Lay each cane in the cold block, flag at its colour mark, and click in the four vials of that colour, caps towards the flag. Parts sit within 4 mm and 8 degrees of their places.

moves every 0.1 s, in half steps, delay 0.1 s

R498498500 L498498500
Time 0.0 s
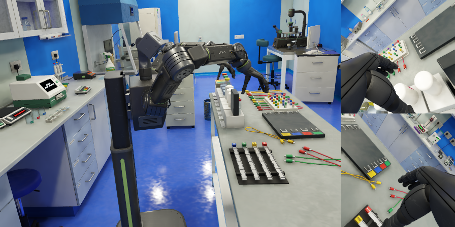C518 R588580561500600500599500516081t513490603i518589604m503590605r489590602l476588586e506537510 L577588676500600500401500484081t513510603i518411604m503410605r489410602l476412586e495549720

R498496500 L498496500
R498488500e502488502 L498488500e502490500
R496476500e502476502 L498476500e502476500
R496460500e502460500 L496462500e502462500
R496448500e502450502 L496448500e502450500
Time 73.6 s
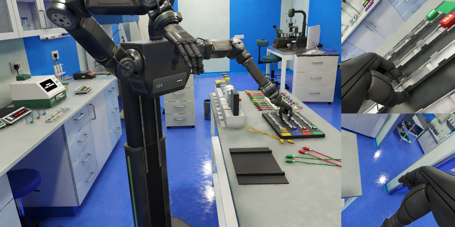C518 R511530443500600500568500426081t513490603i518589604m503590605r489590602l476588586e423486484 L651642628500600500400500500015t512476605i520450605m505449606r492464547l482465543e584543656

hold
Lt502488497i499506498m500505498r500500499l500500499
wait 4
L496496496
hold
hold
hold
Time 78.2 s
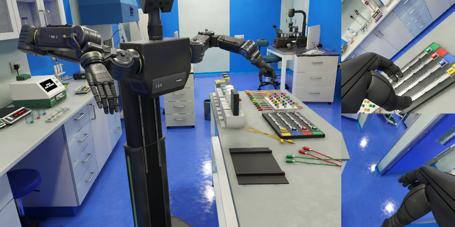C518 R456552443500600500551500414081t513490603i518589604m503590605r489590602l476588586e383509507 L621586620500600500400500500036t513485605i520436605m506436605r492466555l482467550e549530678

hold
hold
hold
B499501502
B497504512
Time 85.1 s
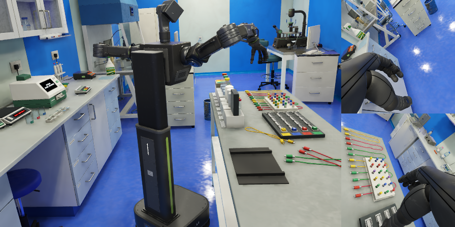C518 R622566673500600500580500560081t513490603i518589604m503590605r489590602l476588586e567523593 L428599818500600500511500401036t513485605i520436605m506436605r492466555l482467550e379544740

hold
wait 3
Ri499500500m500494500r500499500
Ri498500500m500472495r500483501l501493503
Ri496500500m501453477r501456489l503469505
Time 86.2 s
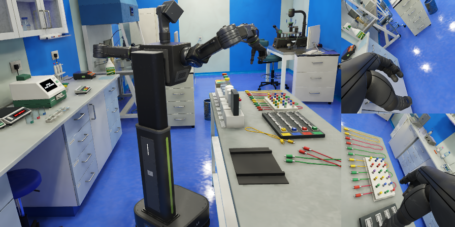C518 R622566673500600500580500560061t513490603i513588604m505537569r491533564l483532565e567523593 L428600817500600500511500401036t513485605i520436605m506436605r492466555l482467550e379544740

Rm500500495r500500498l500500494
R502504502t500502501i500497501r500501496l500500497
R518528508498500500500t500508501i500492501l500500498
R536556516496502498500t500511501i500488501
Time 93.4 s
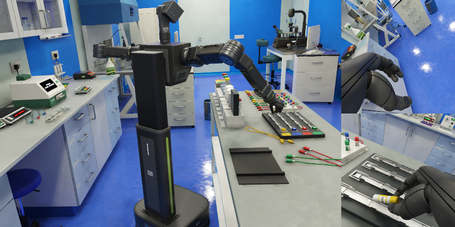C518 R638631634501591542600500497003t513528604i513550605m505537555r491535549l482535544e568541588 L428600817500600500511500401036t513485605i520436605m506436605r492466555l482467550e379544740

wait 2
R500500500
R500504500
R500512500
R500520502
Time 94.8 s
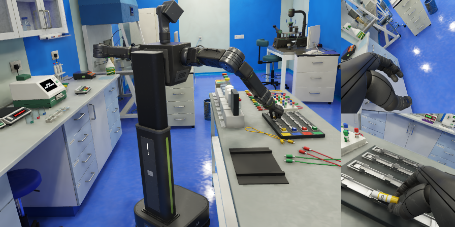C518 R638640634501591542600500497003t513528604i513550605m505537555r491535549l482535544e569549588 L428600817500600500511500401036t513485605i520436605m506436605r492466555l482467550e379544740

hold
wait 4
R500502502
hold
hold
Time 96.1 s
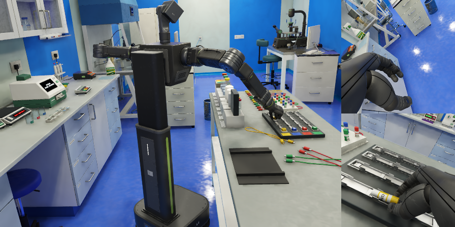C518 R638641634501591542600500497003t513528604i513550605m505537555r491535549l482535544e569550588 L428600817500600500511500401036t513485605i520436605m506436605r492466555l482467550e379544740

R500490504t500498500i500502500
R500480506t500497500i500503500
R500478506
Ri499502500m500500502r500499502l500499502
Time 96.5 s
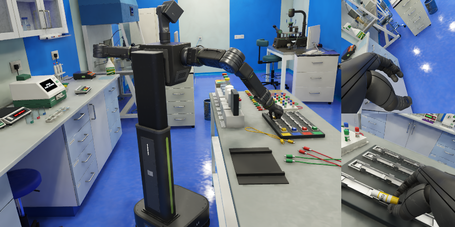C518 R638640634501591542600500497007t513525604i513553605m505537555r491535549l482535544e569548588 L428600817500600500511500401036t513485605i520436605m506436605r492466555l482467550e379544740

Ri499502500r500498503l500499503
Rm500500506r500498503
Rt500499500r500498503
Rm500500504r500500502l500500501
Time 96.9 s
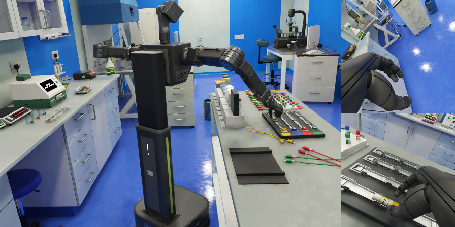C518 R638638635501591542600500497009t513524604i513555605m506537559r491533552l482533546e569547588 L428600817500600500511500401036t513485605i520436605m506436605r492466555l482467550e379544740

R500500502t500502500i500497500m500500503r500501504l500499504
R500500508t500504500i500495500r500501503
R500500516
R500500520t500504500i501495500
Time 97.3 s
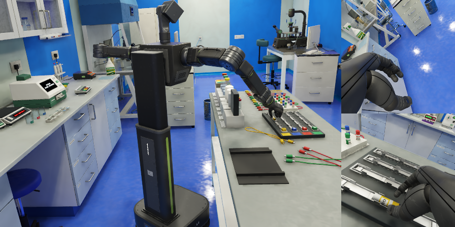C518 R638638635501591542600500497007t513525604i513553605m506537562r492534555l482533550e569547588 L428600817500600500511500401036t513485605i520436605m506436605r492466555l482467550e379544740

R500500518t500503500i501495500
R500502516t500503500i501495500
R500502514t500503500i500495500
R500504510t500504500i500495499
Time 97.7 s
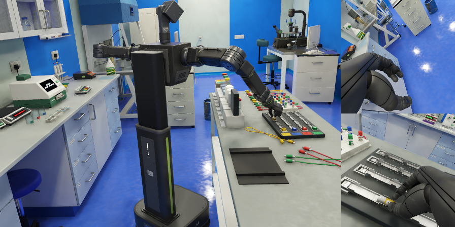C518 R638638638501591542600500497000t513530604i514547606m506537563r491534556l482532550e571548589 L428600817500600500511500401036t513485605i520436605m506436605r492466555l482467550e379544740

R500504508
R500506506t500504500
R500506504t500504500i500499500
R500506502t500504500
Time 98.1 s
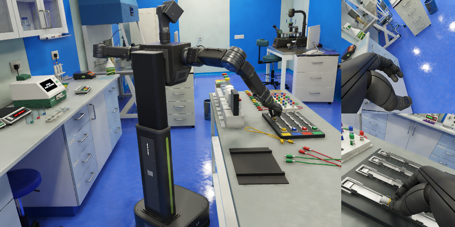C518 R638639639501591542600500497000t513533605i514543605m506537563r491534556l482532550e571549589 L428600817500600500511500401036t513485605i520436605m506436605r492466555l482467550e379544740

R500506500t500503499i500497499m500500499r500500499l501500499
R500506498t500507497i501493497m500500497r500500497l501500498
R500506496
R500506494m500500497l501500498
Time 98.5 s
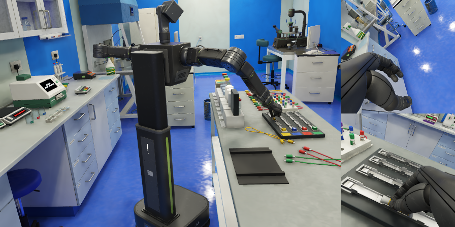C518 R638640639502591542600500497000t513534604i514544605m506537561r492534554l482533549e571549589 L428600817500600500511500401036t513485605i520436605m506436605r492466555l482467550e379544740

R500506492m500500497r500500498l500500498
R500510492t501508497i502492497r500500498
R500518494t501509496i502491496m500500497r500500498l500500498
R502526496
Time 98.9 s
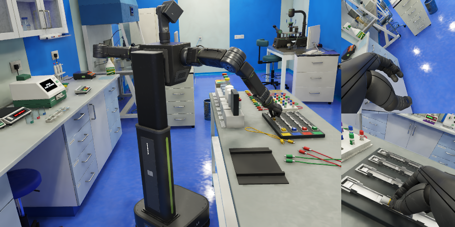C518 R638640639502590543600500497000t514534604i515543605m506537557r492533552l482533547e571550589 L428600818500600500511500401036t513485605i520436605m506436605r492466555l482467550e379544740

R502530498m500500497r500500498l501501498
R502530498
R502530498
R502530498t498508498i500493498m500501499r500501498l500501499
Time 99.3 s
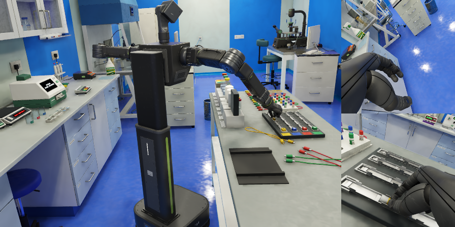C518 R638640638502590543600499497000t516533604i515544605m506537554r492533550l483533545e571551589 L427600818500600500511500401036t513485605i520436605m506436605r492466555l482467550e379544740

hold
Rt498507498m500500501r500501500
hold
R502524500t498508498i500492497r500501500
R504490500494500502500t497502499i499498499m500500502r500500501l500500501
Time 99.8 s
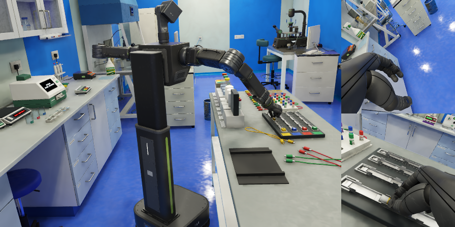C518 R638640638502590543600499497000t516533604i515543605m506537555r492535549l482534544e571551589 L427600818500600500511500401036t513485605i520436605m506436605r492466555l482467550e379544740

R506454504488498502500t497490500i498511500m500500505r500500503l500500503
R516432520476494498500t497482500i497519500m500499506r500499503l500499503
R526426540466492496500t498483500i498520500m500500505l501498503
R532444562458488494500m500500503r500500502l500499503
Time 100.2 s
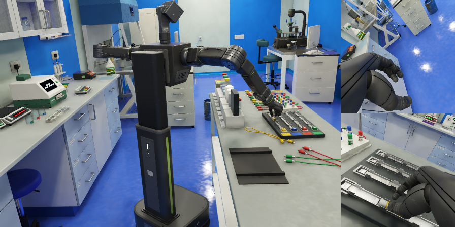C518 R640636638502592539600499498006t513525604i514552605m506537559r492534551l482534546e572545590 L428599817499600500511500401036t513485605i520436605m506436605r492466555l482467550e379544740

R538466576454488494500i500505500r500500502l500500503
R544484582452488494500l500500502
R546494580450488494500r500500502
R546498578450488492500
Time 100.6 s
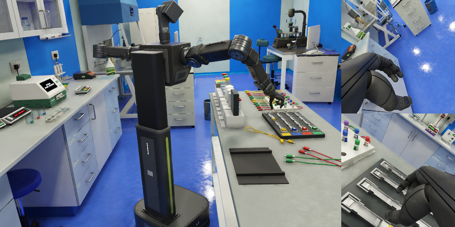C518 R646629649504599513600496505023t512515604i513564605m506537562r492534554l482533550e584539600 L428600818500600500511500401036t513485605i520436605m506436605r492466555l482467550e379544740

R546498578450488492500
R546496578450488492500
R546496578450488492500
R546498578450488494500
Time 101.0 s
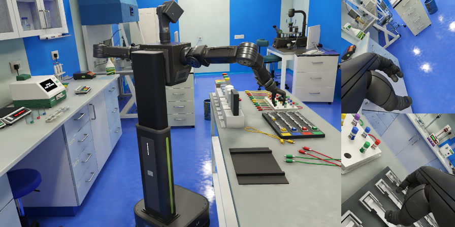C518 R654629660508599487599494513023t512515604i513564605m506537562r492534555l482533550e593551608 L428600817500600500511500401036t513485605i520436605m506436605r492466555l482467550e379544740

R546498578450488492500
R546498578450488492500
R546498578450488492500
R544500578452488492500e538572612
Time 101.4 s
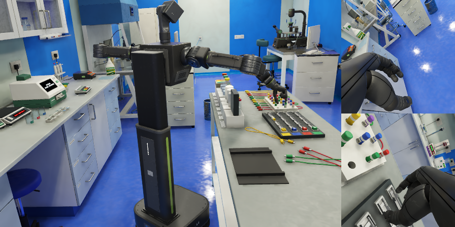C518 R660628670512593466598495520023t512515604i513564605m506537562r492534555l482533550e598563617 L428600818500600500511500401036t513485605i520436605m506436605r492466555l482467550e379544740

R544502580452488492500e544528624
R546502580450488492500e546486634
R548500576452488490500e542472640
R546510564460490490500e528484628
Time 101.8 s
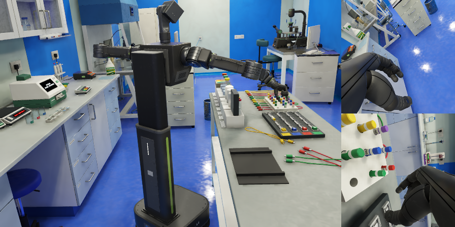C518 R668629683517579442596499528023t512515604i513564605m506537562r492534555l482533550e606569640 L428600818499600500511500401036t513485605i520436605m506436605r492466555l482467550e379544740

R538524550472492492500e512504602
R524526530e504512568
hold
R502510504498498498500
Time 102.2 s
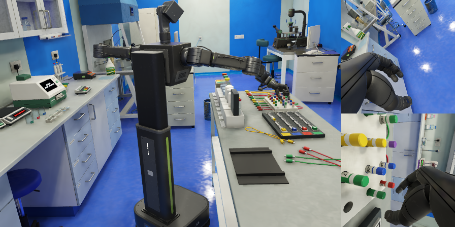C518 R674632690523569431595500531023t512515604i513564605m506537562r492534555l482533550e608570653 L428600818500600500511500401036t513485605i520436605m506436605r492466555l482467550e379544740

hold
R498502498
hold
hold
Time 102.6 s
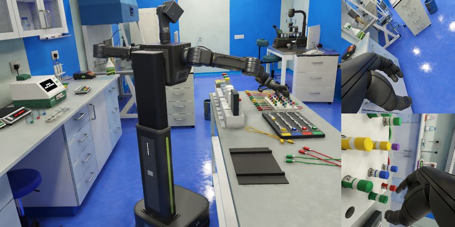C518 R674633691523568431595500532023t512515604i513564605m506537562r492534555l482533550e608570653 L428600818500600500511500401036t513485605i520436605m506436605r492466555l482467550e379544740

hold
hold
R500498496
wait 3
R498514498t501502501i500497500
R498526496t501508501i500491500
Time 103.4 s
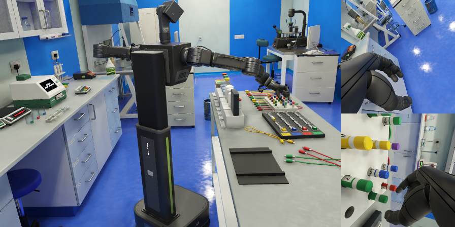C518 R674633690523568431595500532023t512515604i513564605m506537562r492534555l482533550e608570653 L428600818500600500511500401036t513485605i520436605m506436605r492466555l482467550e379544740

R498534496t500512500i500488500
R498530498t500512500i501488500
R498520498t500504499i500496499
R498510498t501507498i501492498m500500498r500500498l500500498
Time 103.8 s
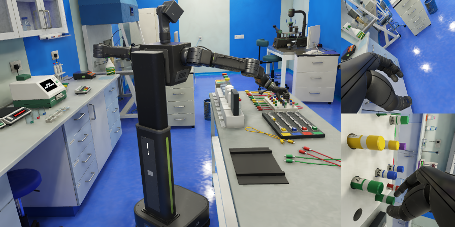C518 R674637690523568431595500532005t512526605i513552606m506537562r492534555l482533550e607572655 L428600818500600500511500401036t513485605i520436605m506436605r492466555l482467550e379544740

Rt501500500i500499500m499500500r500500501l501500500
Rt501504499i501495499r499500500
Rt501507498i501493498m500500498r500500498l500501498
Rl500500498
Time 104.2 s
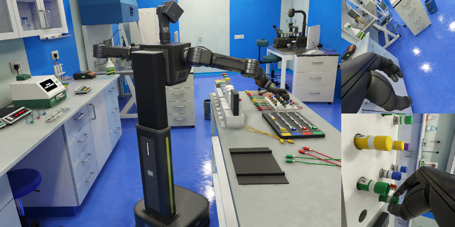C518 R674638690523568431595500532004t513527604i513550605m505537562r492534555l483533550e607573655 L428600818500600500511500401036t513485605i520436605m506436605r492466555l482467550e379544740

Rl500500498
Rm500500497r500500498l500500498
R500496498r500500498
R500474498i501493498m500500497r500500498l500500498
R500446496502502500500
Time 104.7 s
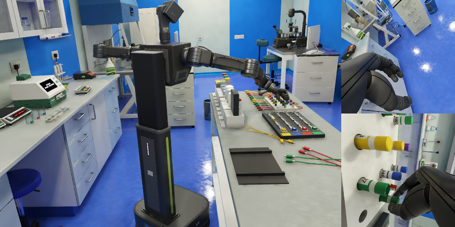C518 R674638690523568431595500532003t513528604i513550605m505537557r492534551l482533546e607572655 L428600818500600500511500401036t513485605i520436605m506436605r492466555l482467550e379544740

R500420488512504502500m500500498r500501498l500501498
R500410474526508504500
R502422454538512506500
R506444436546514508500
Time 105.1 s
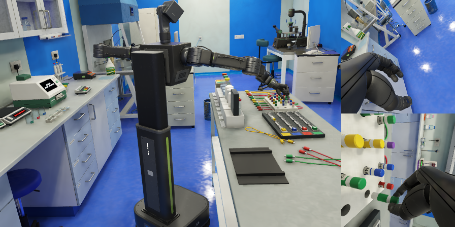C518 R674627689521573435595499530003t513528604i513549605m505537555r492535549l482534544e608567646 L428600818500600500511500401036t513485605i520436605m506436605r492466555l482467550e379544740

R506468424550516508500
R508484416552516508500
R506494414552516508500
R506498412552516508500
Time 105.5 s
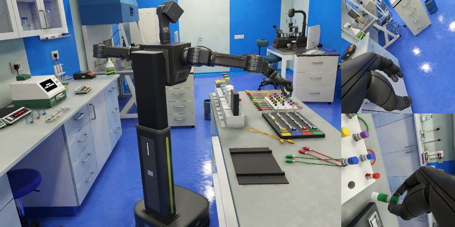C518 R675623678513588455598496521003t513528604i513549605m505537555r492535549l482534544e605562630 L428600818500600500511500401036t513485605i520436605m506436605r492466555l482467550e379544740

R506500412552516506500
R506500410552516506500
R506500412552516508500
R506502412552516508500
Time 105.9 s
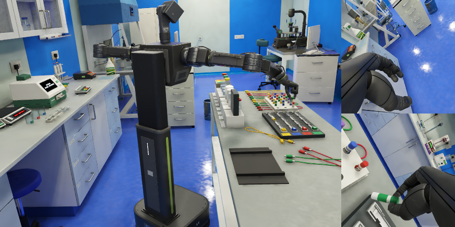C518 R676623667508597476599495513003t513528604i513549605m505537555r492535549l482534544e601559620 L428600818500600500511500401036t513485605i520436605m506436605r492466555l482467550e379544740

R504504412552516508500
R504512414552516508500
R504532428548516506500
R504552444542514504500
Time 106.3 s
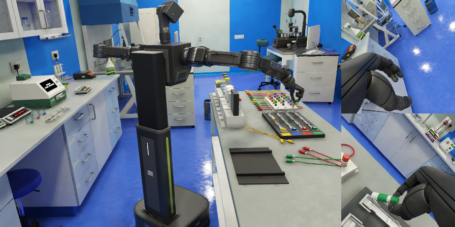C518 R677625654501600507600498503003t513528604i513549605m505537555r492535549l482534544e594554609 L428600818500600500511500401036t513485605i520436605m506436605r492466555l482467550e379544740

R502562464530510502500
R502560482
R500554492
R498548498
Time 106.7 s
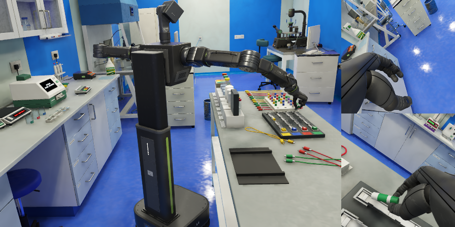C518 R677634649501597522600500497003t513528604i513549605m505537555r492535549l482534544e595556610 L428600817500600500511500401036t513485605i520436605m506436605r492466555l482467550e379544740

R498538500
R498530500
R498520498
hold
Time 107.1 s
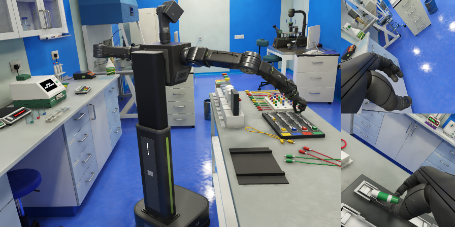C518 R677640649501597523600500497003t513528604i513549605m505537555r492535549l482534544e596558612 L428600818500600500511500401036t513485605i520436605m506436605r492466555l482467550e379544740

Rt500505499m500501499r499501499
hold
hold
hold
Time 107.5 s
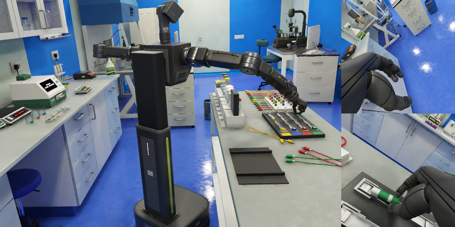C518 R677641649501597523600500497003t513527604i513549605m505538554r491535548l482534544e596558612 L428600817500600500511500401036t513485605i520436605m506436605r492466555l482467550e379544740

hold
R498500502
hold
hold
hold
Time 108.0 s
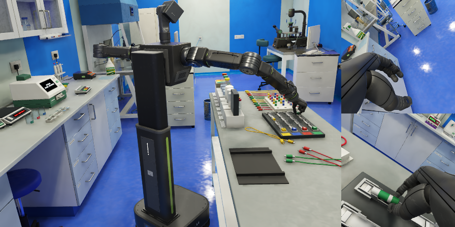C518 R677641649501597523600500497004t512527604i513549605m505538554r491536548l482534544e596558612 L428600817500600500511500401036t513485605i520436605m506436605r492466555l482467550e379544740

hold
R500502500t500503499i500497499
R500504500t501500500i500499500
Rt500499500i500501500
R500500500t500498500i500502500
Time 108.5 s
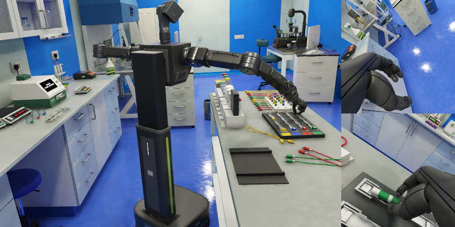C518 R677641649501597523600500497004t512527604i513549605m506538554r491536548l482534544e596559612 L428600817500600500511500401036t513485605i520436605m506436605r492466555l482467550e379544740

R500490502t500498500i500502500
R500478506t500497500i500503500
R500478506t500497500
Rt500499500i499503500m500500502r500499502l500499502
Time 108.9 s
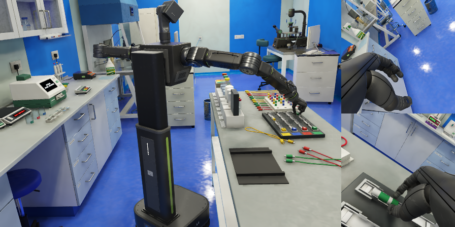C518 R677640649501597523600500497008t512524604i513552605m506538554r491536548l482534544e596558612 L428600818500600500511500401036t513485605i520436605m506436605r492466555l482467550e379544740

Rm500499505r500499504l500499503
R498496500m500499505r500499503
Ri500501500m500501503
Rm500500502r500500502l501500501
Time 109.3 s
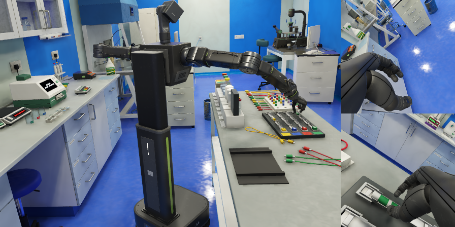C518 R677638650501597523600500497010t512523604i513555605m506537559r491534551l482533547e596558611 L428600818500600500511500401036t513485605i520436605m506436605r492466555l482467550e379544740

R498498500t500502500i500497500m500499503r500499504l501500503
R498498504t500504500i500495500
R498496508
R498498512t500504500i500495500
